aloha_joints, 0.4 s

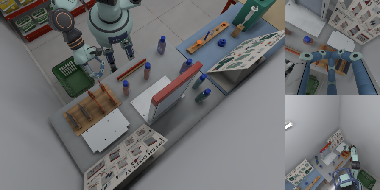R joints 38 6 105 46 48 10, 473 -218 323, 56 15 -82, 27 -96 0, 0, tips 0 -9 140, 5 1 138, -6 0 138. Torso joints 260. Base. Camera 854 -183 975, -31 15 -94, 41 91 1
[0.667, 0.109, 1.837, 0.804, 0.836, 0.173, 0.00, 0.000, -0.009, 0.140, 0.005, 0.001, 0.138, -0.006, 0.000, 0.138, 0.260, 0.000, 0.000, 0.000]

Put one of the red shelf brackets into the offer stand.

[0.667, 0.109, 1.841, 0.807, 0.833, 0.168, 0.27, 0.000, -0.026, 0.146, 0.025, 0.013, 0.147, -0.025, 0.013, 0.147, 0.260, 0.000, 0.000, 0.000]
